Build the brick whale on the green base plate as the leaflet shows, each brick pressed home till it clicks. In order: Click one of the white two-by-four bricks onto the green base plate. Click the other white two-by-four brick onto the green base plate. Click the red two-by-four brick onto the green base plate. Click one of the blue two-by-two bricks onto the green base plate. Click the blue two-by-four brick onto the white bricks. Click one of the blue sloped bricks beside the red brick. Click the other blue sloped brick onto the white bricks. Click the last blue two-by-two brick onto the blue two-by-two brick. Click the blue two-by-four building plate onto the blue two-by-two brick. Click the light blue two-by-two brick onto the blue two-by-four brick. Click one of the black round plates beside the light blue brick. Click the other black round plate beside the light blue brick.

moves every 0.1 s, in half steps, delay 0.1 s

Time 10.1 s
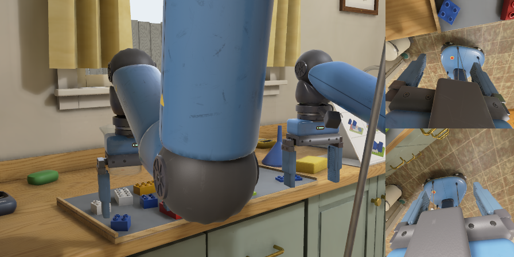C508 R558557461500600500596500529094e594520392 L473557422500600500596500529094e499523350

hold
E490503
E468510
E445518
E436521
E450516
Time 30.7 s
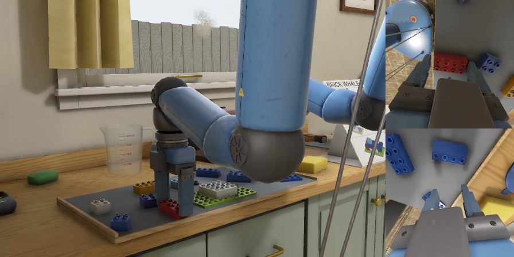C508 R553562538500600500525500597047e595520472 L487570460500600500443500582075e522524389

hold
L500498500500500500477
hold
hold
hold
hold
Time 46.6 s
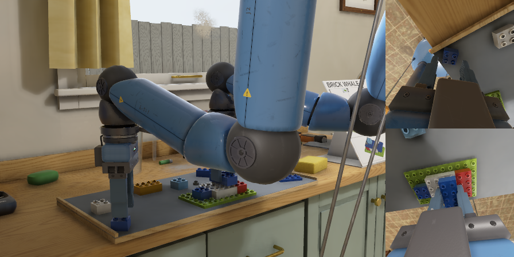C508 R515562490500600500580500560030e586520459 L464564441500600500504500600047e520524388

R502506501
R500510500
R500518500
R500526500
R500532500
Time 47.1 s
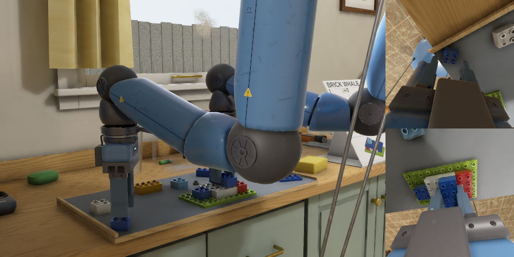C508 R515563490499600500580500561030e586520459 L464563441500600500504500600047e520524388

R500528500 L498500503500502500500
hold
hold
R500514500
R500504500498500499510
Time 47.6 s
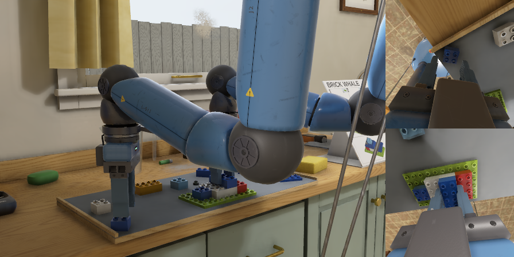C508 R515563490499600500580500561030e586520459 L464563441500600500505500600047e520524387

R500500500498500499509
hold
hold
hold
hold
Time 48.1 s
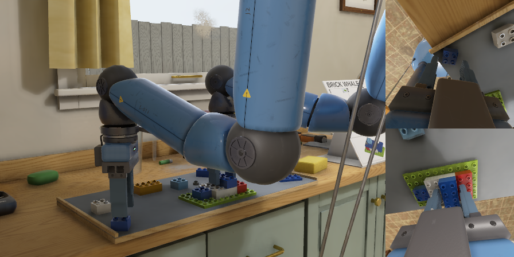C508 R515563491500600500580500561040e586520459 L464563441500600500505500600047e520524388

hold
hold
R502474501
R505450511500498500540
R519458547500494500500
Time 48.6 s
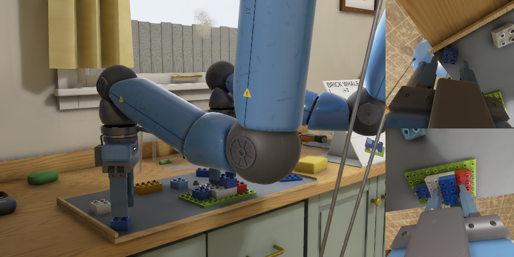C508 R515558492500600500579500561039e585520460 L464563441500600500505500600047e520524388

R535478584500488500500
R543490601500484500500
R545498605501484498500
R543500604501482498500
R542500603502482501500
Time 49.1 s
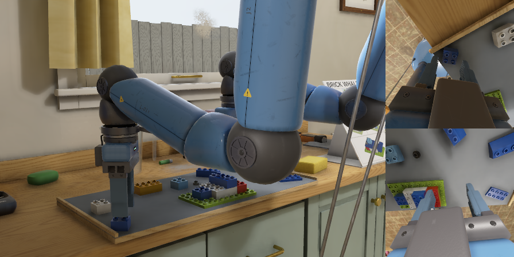C508 R526555518500600499570500572079e585518469 L464563441500600500505500600047e520524388

R543500601502482501500
R544502600501482498500
R538516591501486498500
R530532573503488499500
R517538543
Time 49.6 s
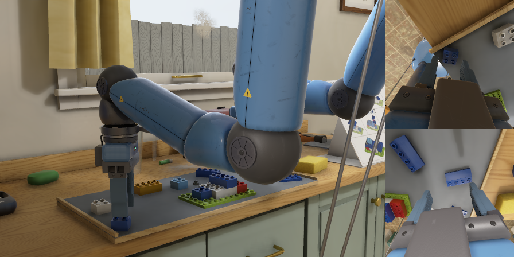C508 R537559544500600500558500582079e585514481 L464563441500600500505500600047e520524388

R505534513
R500520500500500500500
R499506497
hold
L500500500
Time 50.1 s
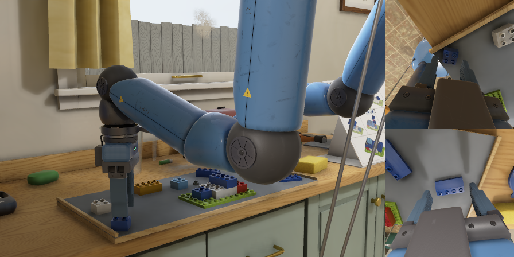C508 R538563546500600500557500582079e585514482 L464563441500600500505500600047e520524388

R500504500
R500520500
R501536498
R501532498
R500520500
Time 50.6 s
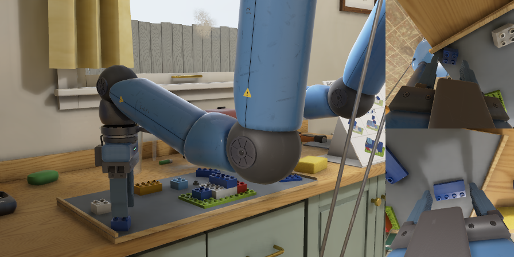C508 R538569546500600500557500582079e585514482 L464563441500600500505500600047e520524388

R500510500
hold
hold
R500498500500500500473
hold
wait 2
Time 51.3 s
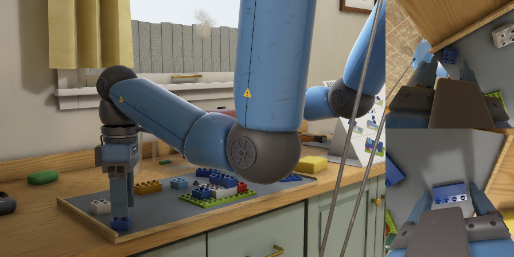C508 R538571546500600500557500582077e586514482 L464563441500600500505500600047e520524388

hold
hold
hold
hold
R498474492500514500500
R495450479500534500500
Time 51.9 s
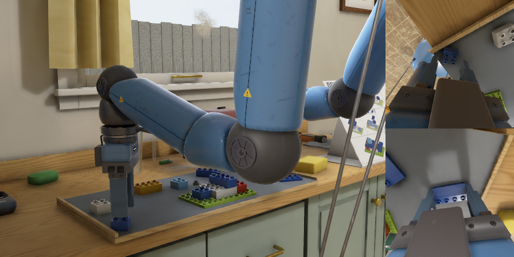C508 R538568545500600500561500579063e586514481 L464563441500600500505500600047e520524388

R485452454500558500500
R478468429500578500500
R476484418500588500500
R476496418500590500500
R478500422497590501500
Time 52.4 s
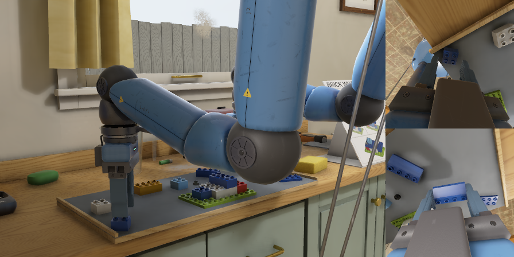C508 R532561527500600501598500519063e587518471 L464563441500600500505500600047e520524388

R478500425499590502500
R475502423500590500500
R474502420500588500500
R476500418499584502500
R475500423499574502500
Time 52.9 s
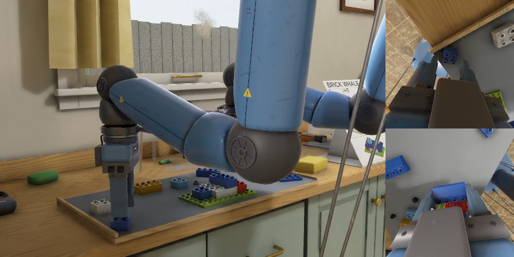C508 R525561505500600501579500439063e590521462 L464563441500600500505500600047e520524388

R477506441499552502500
R483510464499528502500
R491506484498512499500
R498502496498504499500
R500500500
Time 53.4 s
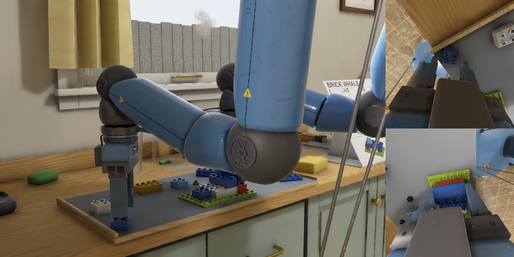C508 R521562495500600500560500420063e590521459 L464563441500600500505500600047e520524388

hold
hold
R499500497
R498504496
R497506498
R500506500
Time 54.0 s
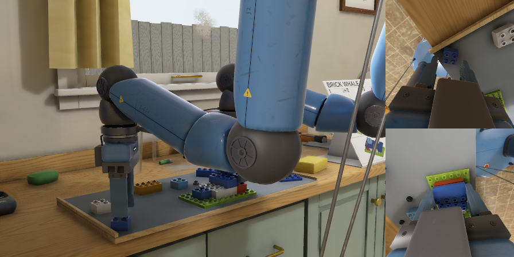C508 R521563495500600500560500420063e590521459 L464563441500600500505500600047e520524388

R500510500
R500516500
R500524500
R502530501
R502528501
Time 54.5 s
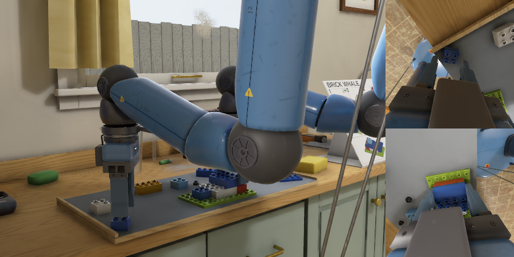C508 R521564495500600501560501420063e590521459 L464563441500600500505500600047e520524388

hold
hold
R502514501
R502502501500500500510
R500500500500500500509
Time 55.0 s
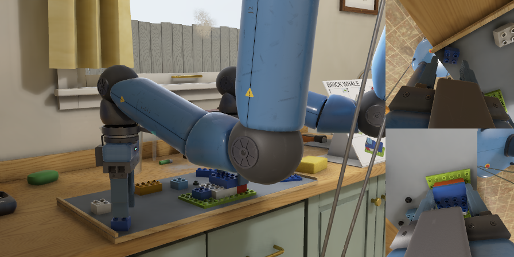C508 R521564495500600501560501420063e590521459 L464564441500600500505500600047e520524387

hold
hold
hold
hold
hold
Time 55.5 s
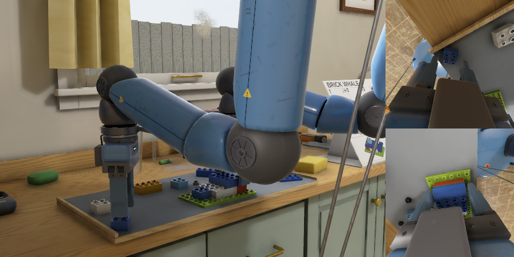C508 R521564495500600500560501420072e590521459 L464563441500600500505500600047e520524388

hold
hold
hold
hold
R501472498
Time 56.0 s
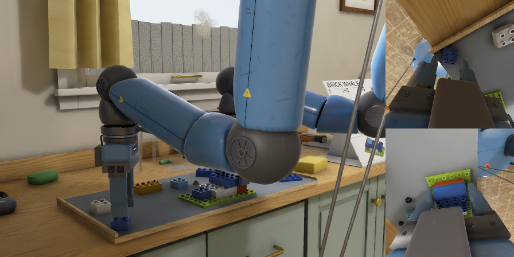C508 R521564495500600500560501420072e590521459 L464563441500600500505500600047e520524388

R498444506500498500508
R489442538502486501500
R477454574502474504500
R471474596500464500500
R469494607498458496500
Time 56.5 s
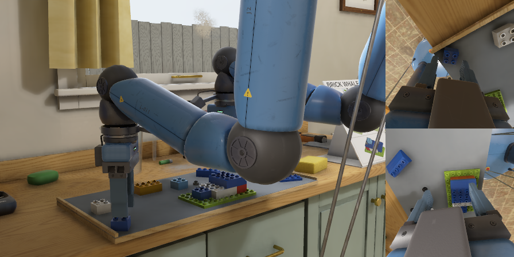C508 R517552509498600501574502433080e581517467 L464563441500600500505500600047e520524388

R467500610498456496500
R467506606501458498500
R472526587502464501500
R481548564502470501500
R491552535502482501500
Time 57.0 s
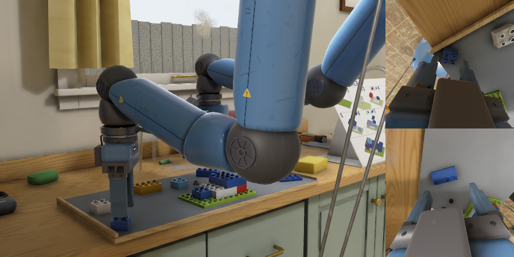C508 R509558535500600500593500464080e569506483 L464563441500600500505500600047e520524388

R499542509
R499524497
hold
hold
hold
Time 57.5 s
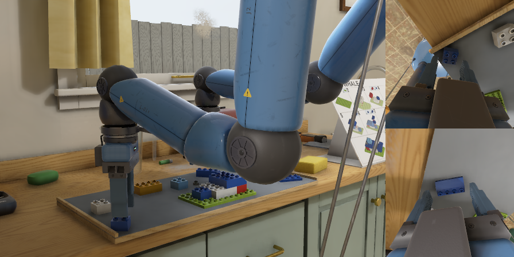C508 R508563536500600500594500466080e569506484 L464563441500600500505500600047e520524388

R502520501
R503538499
R503534499
R501520498
R500508500
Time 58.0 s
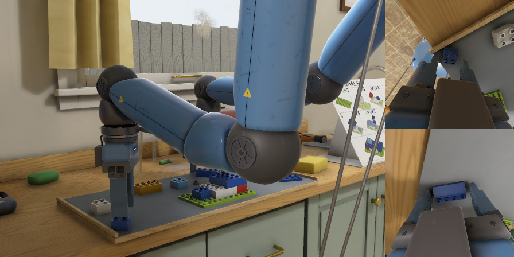C508 R509570536500600500594500466080e569506484 L464563441500600500505500600047e520524388

R501502498
hold
R500500500500500500473
R500500500
hold
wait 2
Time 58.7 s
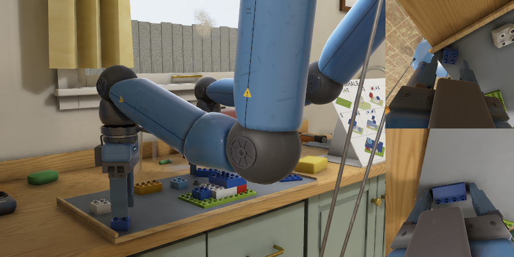C508 R509571536500600500594500466068e569506484 L464563441500600500505500600047e520524388

hold
hold
hold
R500470500
R501436498500496500500
R500416490500480500500
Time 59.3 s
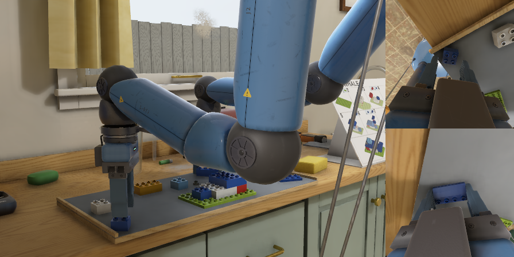C508 R509566536500600500594501467063e569506484 L464563441500600500505500600047e520524388

R500412478498458499500
R500436457498434499500
R498466438500414500500
R498488431501406498500
R497496433499406497500
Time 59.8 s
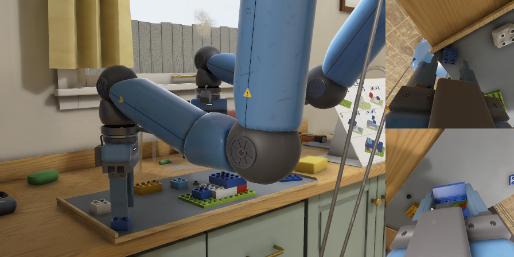C508 R508549525499600501597501524063e571510477 L464563441500600500505500600047e520524388

R498500436498408499500
R498500436500408500500
R498502436500406500500
R498500438500406500500
R498500438501408503500
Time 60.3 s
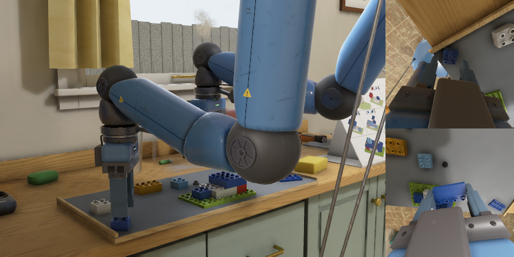C508 R508549507500600501541499591063e574514468 L464563441500600500505500600047e520524388

R496500435502406504500
R497502430503406502500
R498510431502410501500
R502534443499426497500
R505554460497444493500
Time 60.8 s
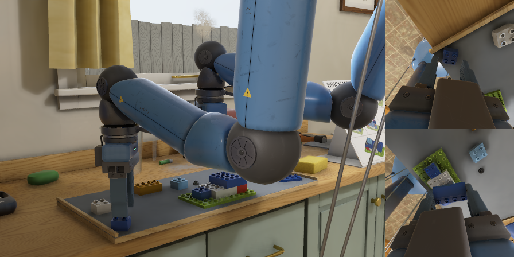C508 R507551489497600501456498590063e580518460 L464563441500600500505500600047e520524388

R508554481499470494500
R507544497
R503524502
R501506503499500502500
hold
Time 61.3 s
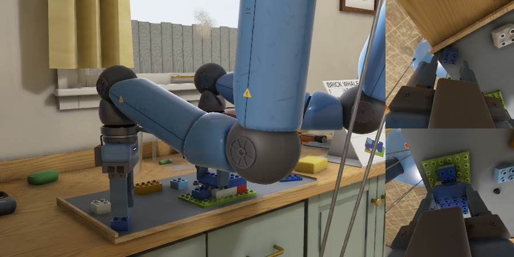C508 R508562485500600500440500580063e582519459 L464563441500600500505500600047e520524388

hold
R502500501501500498500
R502504501
R502504501
R502506501
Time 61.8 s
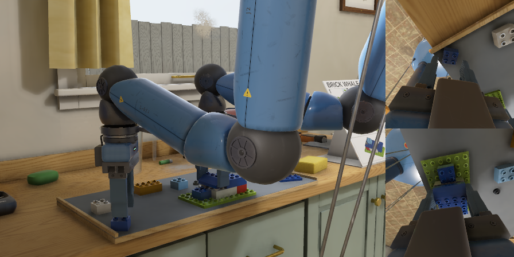C508 R508563486500600500439500580063e582519459 L464563441500600500505500600047e520524388

R500510500
R501516498
R501524498
R501530498
R501528498
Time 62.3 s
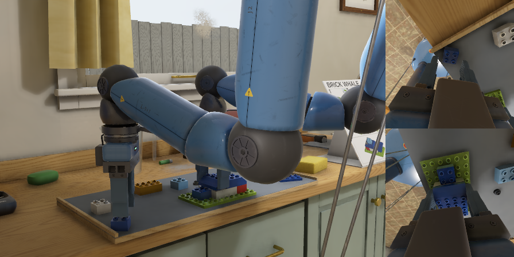C508 R508564486500600501439499580063e582519459 L464563441500600500505500600047e520524388

hold
hold
R503514499
R503502499498500499510
R501500498498500499509
hold
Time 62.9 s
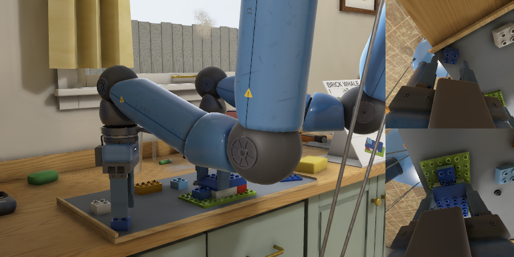C508 R508564486500600500439500580063e582519458 L464564441500600500505500600047e520524388

hold
hold
hold
hold
hold
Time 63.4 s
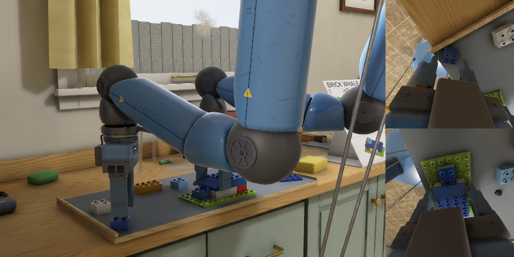C508 R509564485500600500439500580072e582519458 L464563441500600500505500600047e520524388

hold
hold
R502470501 L501516498
R508446506500506500497 L501530498
R540460527500536500500 L500526500
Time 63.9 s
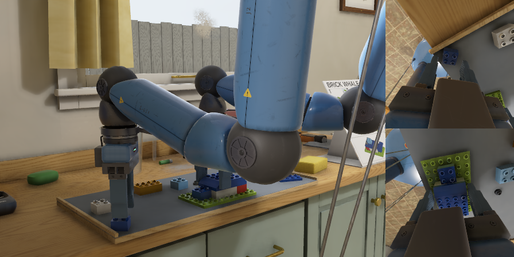C508 R509560486500600500440500580072e582519459 L464566441500600500505500600047e521524387

R576484549500566500500 L500516500500500500473
R587496557502582501500 L502506501
R584500554502588501500
R579502551501590503500
R573500549501590503500
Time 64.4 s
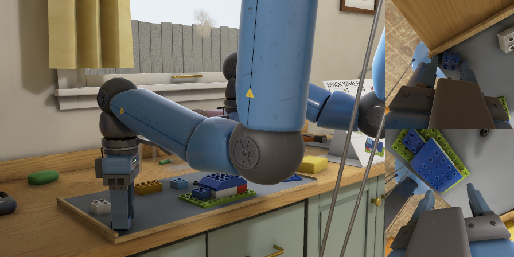C508 R529556499498600500505500600069e595522458 L464569441500600500505500600045e521524387

R571500548502590501500
R573500549500590500500
R576500552500590500500
R579502551500588500500
R578512548498580499500
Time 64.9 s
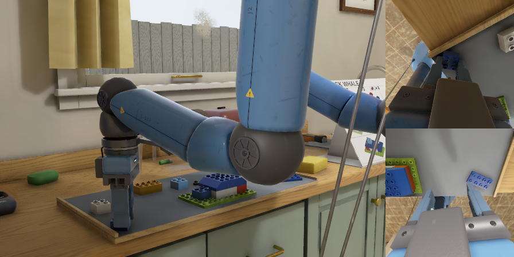C508 R550556513498600502580501560069e603524456 L464569441500600500505500600030e521524387

R571522545495566497500
R543530526496538495500
R513534509499512497500
R500522500
hold
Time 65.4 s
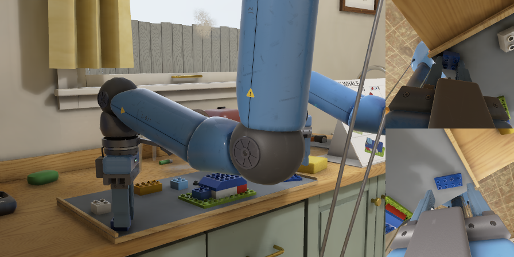C508 R562563521500600500597500523069e605524456 L464569441500600500505500600030e521524387

hold
hold
R500500500 L504476505500494500500
L514452515500486500500
L536452539500476500500
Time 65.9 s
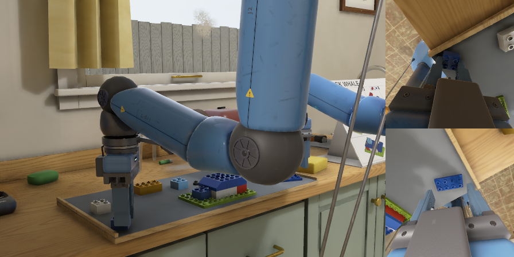C508 R562563521500600500597500524069e605524456 L465565442500600500502500600030e520524388

L560466565500466500500
L573482578501460498500
L576494580503456499500
L578500581501454498500
L576502580501456498500
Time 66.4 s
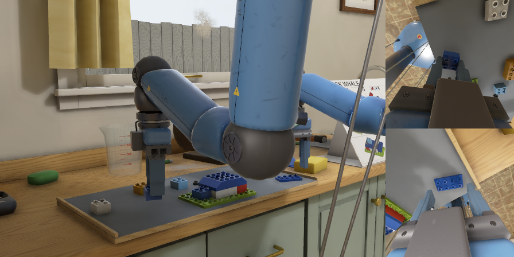C508 R562563521500600500597500524069e605524456 L482559461499600500467500594030e519523395

L571502577501460498500
L562502569501468498500
L546506550503480499500
L530510530502490501500
L513506513500494500500
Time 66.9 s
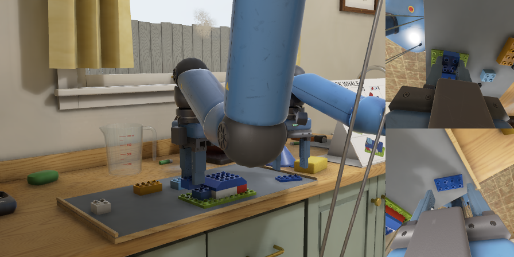C508 R562563521500600500597500524069e605524456 L499560478500600500441500581030e519522404

L503502502
hold
hold
L500502500
L501504498
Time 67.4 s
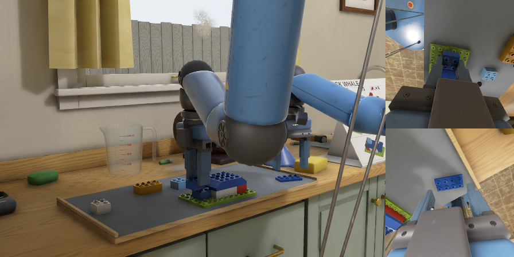C508 R562563521500600500597500524069e605524456 L500561479500600500439500579030e519522404

L501506498
L501506498
L501510498
L500514500498502499500
hold
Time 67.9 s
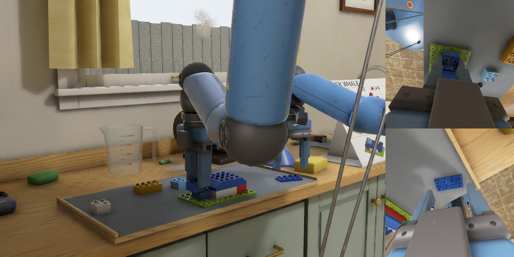C508 R562563521500600500597500524069e605524456 L500563479500600500439500580030e519522404

L501508498500500500500
hold
hold
L501504498
L500500500500500500510
L500500500500500500509
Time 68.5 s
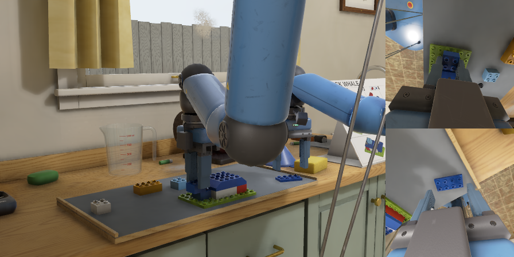C508 R562563521500600500597500524069e605524456 L500563479500600500440500580030e519522404

hold
hold
hold
hold
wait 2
R500516500 L498472499
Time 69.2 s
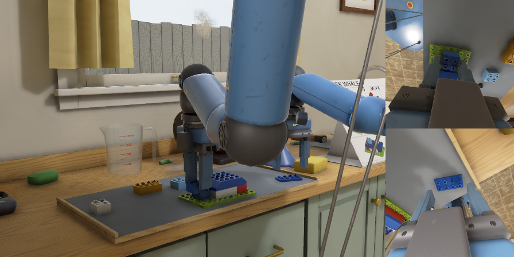C508 R562563521500600500597500524069e605524456 L500563479500600500440500580039e519522404

R501532498 L487450501503502499482
R501532498 L447462503502508501500
R500524500 L407484505500514500500
R499516502 L389494507498516499500
R497510501500500500484 L386498508497518501500
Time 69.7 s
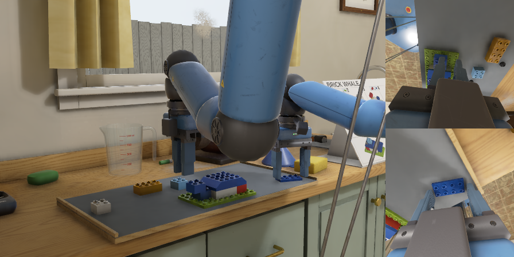C508 R562570520500600500597500524069e606524455 L486555480500600501446499584021e513519410

L386500508499522502500
L389500507500522500500
L390498505500520500500
L392500507501520503500
L399510507501518503500
